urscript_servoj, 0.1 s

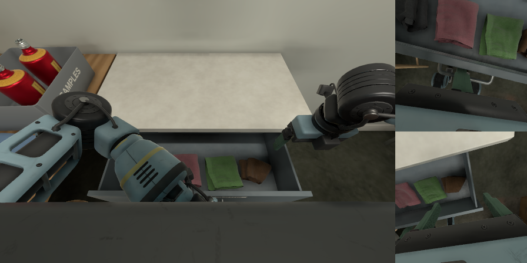R joints 129 66 -102 135 -96 85 -111, 389 -280 870, 7 -5 -100, -1 -100 5, 100. L joints 104 3 -115 130 52 -95 133, 262 12 729, 27 5 -96, 2 -100 -5, 0. Torso joints 361. Base. Head 0 58. Camera 199 0 1247, 53 0 -85, 0 -100 0
servoj([2.2440, 1.1464, -1.7868, 2.3476, -1.6682, 1.4917, -1.9319]) # right
rq_move(24) # right
servoj([1.8214, 0.0515, -2.0032, 2.2632, 0.9023, -1.6503, 2.3296]) # left
rq_move(255) # left
set_torso([0.361])
set_base([0.000, 0.000, 0.0000])
set_head([-0.0016, 1.0114])

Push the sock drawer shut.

servoj([2.2430, 1.1437, -1.7872, 2.3429, -1.6678, 1.4909, -1.9340]) # right
servoj([1.8287, 0.0609, -2.0077, 2.2529, 0.8870, -1.6443, 2.3151]) # left
set_base([0.000, 0.000, -0.0001])
set_head([-0.0016, 1.0103])
